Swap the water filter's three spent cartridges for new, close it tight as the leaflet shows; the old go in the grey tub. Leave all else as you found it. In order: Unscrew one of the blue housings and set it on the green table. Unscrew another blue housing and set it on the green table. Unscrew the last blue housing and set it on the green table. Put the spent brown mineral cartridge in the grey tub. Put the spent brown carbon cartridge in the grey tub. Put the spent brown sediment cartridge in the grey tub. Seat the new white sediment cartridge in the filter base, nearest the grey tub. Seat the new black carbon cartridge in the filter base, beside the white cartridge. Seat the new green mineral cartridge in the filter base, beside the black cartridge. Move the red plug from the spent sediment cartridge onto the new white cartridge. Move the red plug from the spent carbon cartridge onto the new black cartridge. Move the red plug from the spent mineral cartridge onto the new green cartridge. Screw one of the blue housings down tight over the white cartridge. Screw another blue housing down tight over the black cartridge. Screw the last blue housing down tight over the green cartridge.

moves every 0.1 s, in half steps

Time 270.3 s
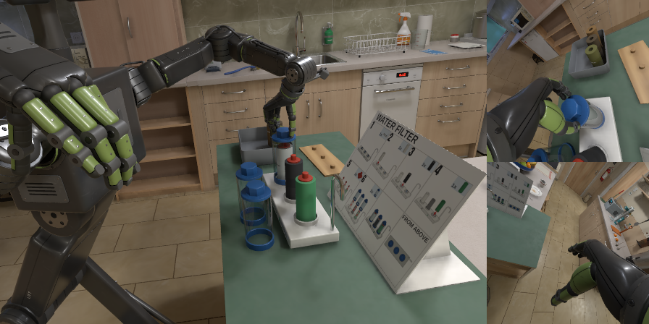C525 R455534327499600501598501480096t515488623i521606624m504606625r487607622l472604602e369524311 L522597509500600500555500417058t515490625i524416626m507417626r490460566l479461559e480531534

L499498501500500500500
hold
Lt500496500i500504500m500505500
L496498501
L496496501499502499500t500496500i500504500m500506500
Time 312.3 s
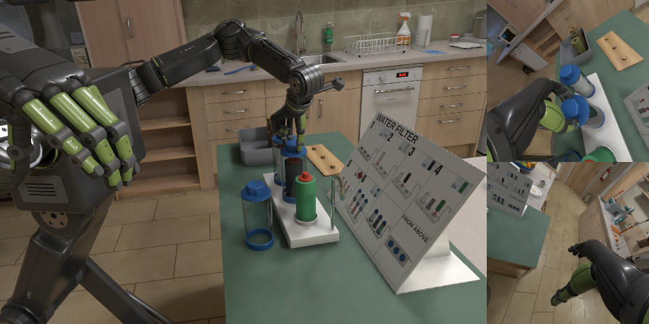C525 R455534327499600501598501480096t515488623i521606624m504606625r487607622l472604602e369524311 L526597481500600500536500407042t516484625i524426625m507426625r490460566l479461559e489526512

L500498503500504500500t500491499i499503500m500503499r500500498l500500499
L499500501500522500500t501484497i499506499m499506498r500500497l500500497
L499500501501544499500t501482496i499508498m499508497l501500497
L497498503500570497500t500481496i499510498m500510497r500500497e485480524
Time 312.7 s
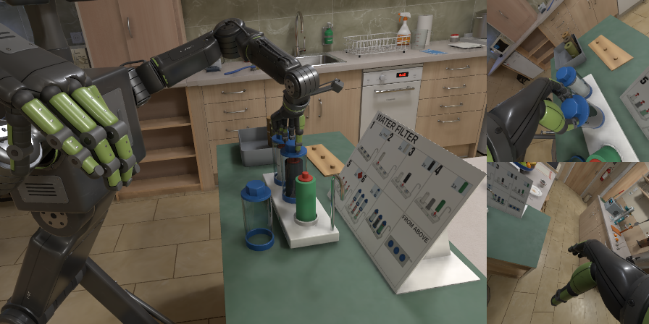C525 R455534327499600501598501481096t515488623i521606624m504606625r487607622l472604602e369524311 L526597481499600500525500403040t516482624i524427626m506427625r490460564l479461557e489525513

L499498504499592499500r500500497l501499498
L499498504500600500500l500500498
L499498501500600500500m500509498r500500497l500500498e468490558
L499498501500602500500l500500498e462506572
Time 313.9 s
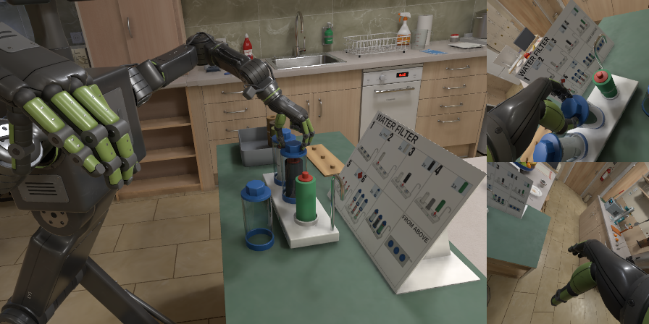C525 R455534328499600501598501480096t515488623i521606624m504606625r487607622l472604602e369524311 L526597481500600501409500542039t515481624i524427626m506426626r490459557l478459552e461536553

L499496501500572500500
L497496503497570500500t500483497r500498499e499502501
L497496503497570500500
L499496501500572500500
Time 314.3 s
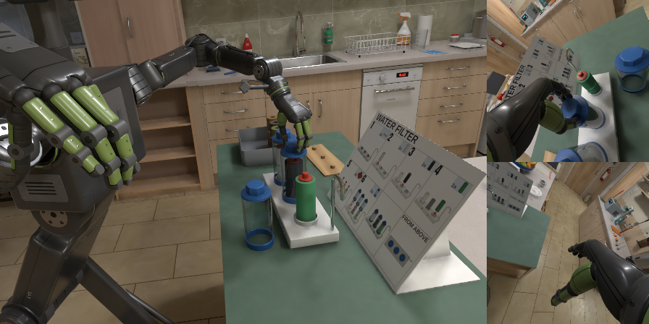C525 R455534327499600501598501480096t515488623i521606624m504606625r487607622l472604602e369524311 L526598481500600501444499583040t515481624i524427626m506426626r490457556l478458551e461538554

L497496503500574500500
L497496503499582501500e542508469
L497498503500592503500
L497498503500600500500e561502445
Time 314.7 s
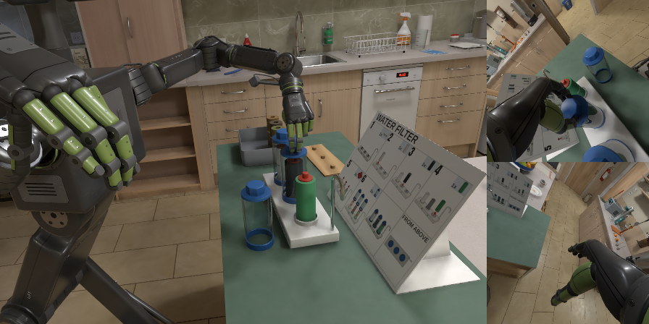C525 R455534327499600501598501481096t515488623i521606624m504606625r487607622l472604602e369524311 L526598481501600501503499600039t515481624i524426626m506426626r490457556l478458551e469540548

L497498503500602500500
L497498503500602500500
L497498503500602500500e558498422
L497498503503602500500t502483497
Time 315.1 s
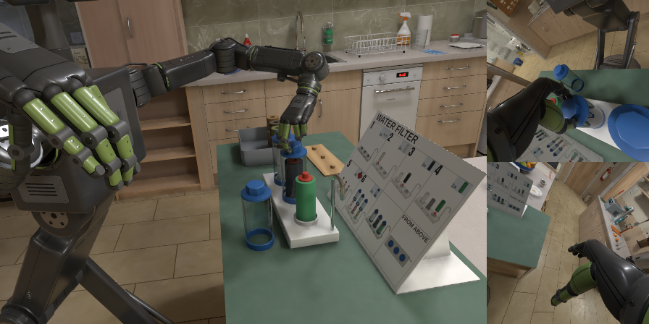C525 R455534327499600501598501480096t515488623i521606624m504606625r487607622l472604602e369524311 L526598481501600499565500576040t514481624i524427626m506426626r490457556l478458551e483540533

L497498503503602500500
L497498503500580500500
L497498503500546500500
L497498503501524499500e507490482
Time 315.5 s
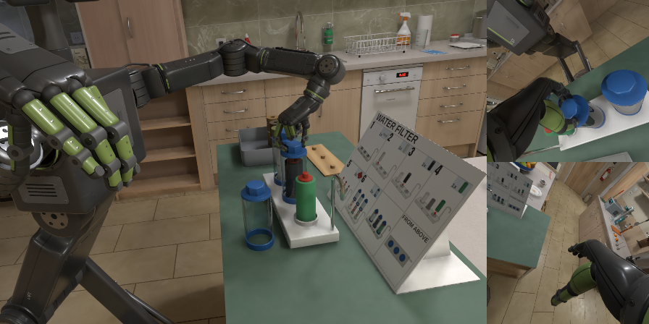C525 R455534327499600501598501480096t515488623i521606624m504606625r487607622l472604602e369524311 L526598481500600499598500519040t515482625i524427626m506427625r490457556l478458551e489541521

L499498504501516499500
L499498504500516500500
L499498504500516500500
L497498503500512500500
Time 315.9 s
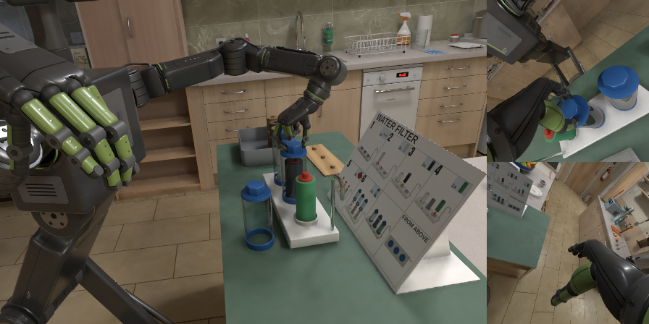C525 R455534327499600501598501480096t515488623i521606624m504606625r487607622l472604602e369524311 L526598481500600499600500506040t515482625i524427625m506427625r490457556l478458551e490540519

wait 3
Lm500509497
Lt501492499i500504499m500504499
Lt500501500i500499500m500499500
L499498504500498500500t500502500i500497500m500497500
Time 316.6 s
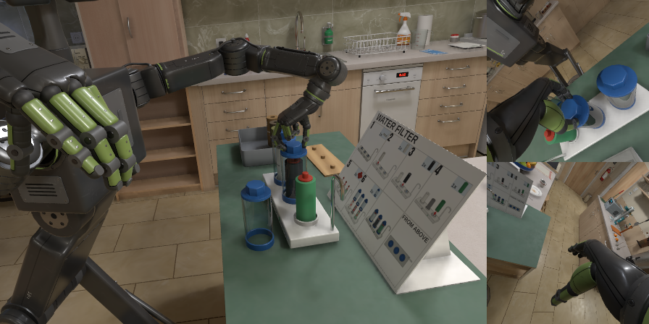C525 R455534327499600501598501480096t515488623i521606624m504606625r487607622l472604602e369524311 L526598481500600499600500504041t515483625i524427625m506427625r490457556l478458551e490539518

L499498504500494500500t500504500i500495500m500495500
L497498503500476500500t500509500i500490500m500490500r500502502l500501502
L499498501500452500500t500507500i500492500r500501504
L499498501500426500500t500504500m500495500r500502507l501502506e478500545
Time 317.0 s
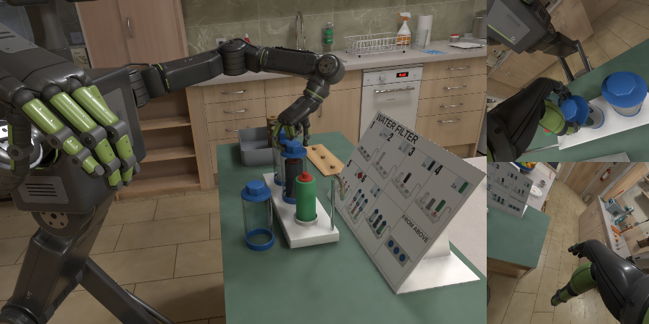C525 R455534327499600501598501481096t515488623i521606624m504606625r487607622l472604602e369524311 L526598481500600500595500530059t515491625i524417626m506417626r490458559l478459553e489540522

L497498503499408501500t500500499l501501503
L497496503499400501500r500500504l501503504
L499496501499398501500t500499500r500500502l501501503e447498577
L499496501497398500500r500500502
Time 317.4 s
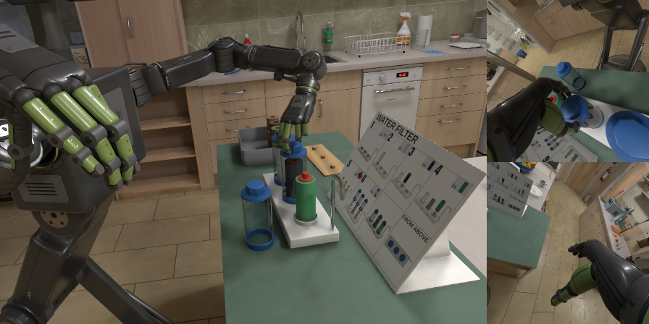C525 R455534327499600501598501481096t515488623i521606624m504606625r487607622l472604602e369524311 L526597481499600501549499587059t515490624i524417625m506416625r490459564l479461558e480540536

L499496501497398500500
L497498500499398499500r500500502l500500501e432492565
L499496499499400499500r500501501
L499496499497410500500r500501501l500500501
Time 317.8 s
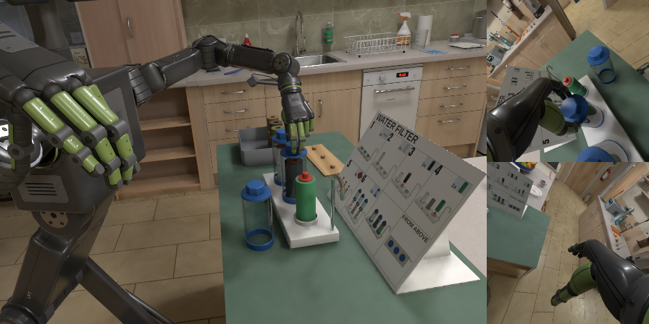C525 R455534327499600501598501481096t515488623i521606624m504606625r487607622l472604602e369524311 L526597481499600501484499599058t515490625i524417625m506416625r490459566l479461559e466539550

L499498499497420500500
L499498499499424499500e470486519
L499498499499426499500
L499498499499430501500e490502507
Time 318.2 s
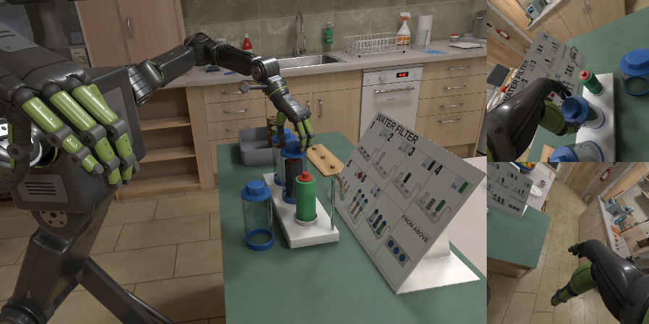C525 R455534327499600501598501480096t515488623i521606624m504606625r487607622l472604602e369524311 L526597481500600500427500569058t515490625i524417625m506416625r490460566l479461560e460536554

L499500501499428501500e503518500
L500500503500422500500
L500496500500418500500
L500498500500410500500
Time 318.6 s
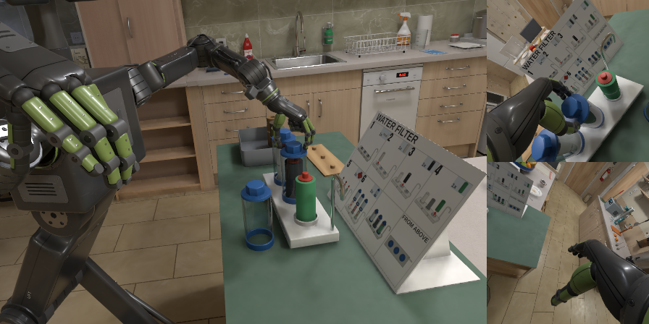C525 R455534328499600501598501480096t515488623i521606624m504606625r487607622l472604602e369524311 L526597481499600500403500524058t515490625i524417625m506416625r490460566l479461560e462538553

L500500500500402500500
L501500501500398500500
L501498501500396503500e569474422
L501498501500396503500
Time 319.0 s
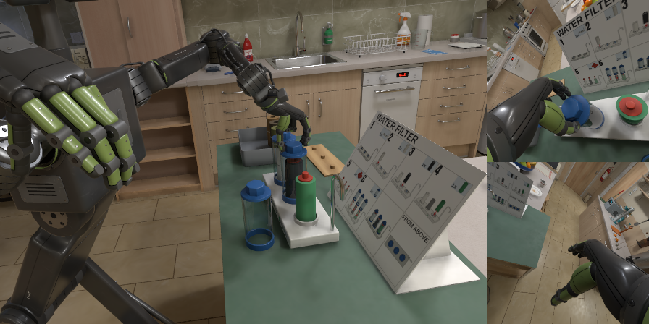C525 R455534327499600501598501480096t515488623i521606624m504606625r487607622l472604602e369524311 L526597481500600499413500451058t515490625i524417625m506416625r490460566l479461560e475533540

L499498501501398501500
L496500501500398503500e549488419
L496500501501396504500e538468419
L497498503500396503500e529468422
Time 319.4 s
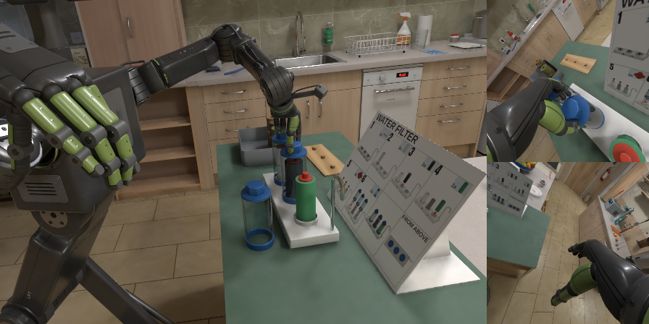C525 R455534327499600501598501480096t515488623i521606624m504606625r487607622l472604602e369524311 L526597481501600500482500402058t515490625i524417625m506416625r490460566l479461560e486530523

L499498501501400501500e521476433
L497498503501418501500e514482449
L499496501499440501500
L497498503499468501500
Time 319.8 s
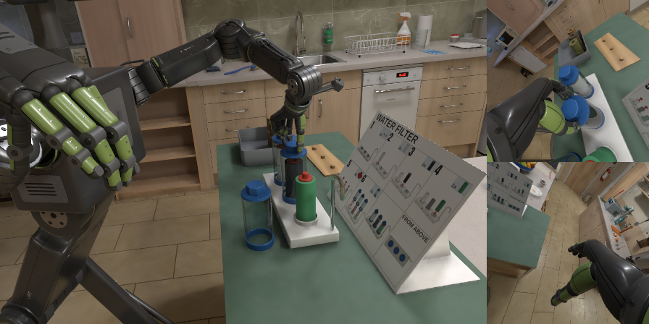C525 R455534327499600501598501480096t515488623i521606624m504606625r487607622l472604602e369524311 L526597481500600500536500407058t515490625i524417625m506416625r490460566l479461560e489526513

L497500503500490500500
hold
L499498501
Lt500496500i500505500m500505500
hold
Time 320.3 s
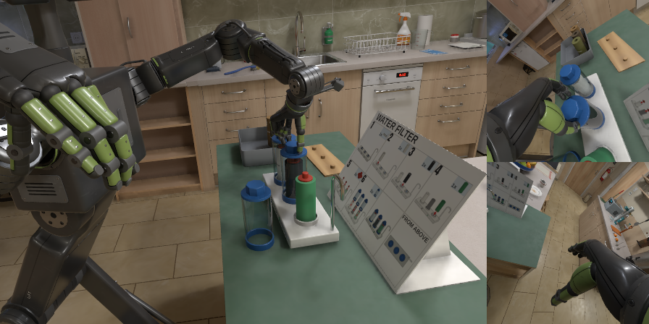C525 R455534327499600501598501480096t515488623i521606624m504606625r487607622l472604602e369524311 L526597481500600500538500407057t515489625i524417625m506417626r490460566l479461560e490527512

L500498503t500496500i500505500m500505500
L500498503499502501500t500496500i500505500m500505500
Lt500496500i500505500m500505500
L499500501t500496500i500505500m500505500
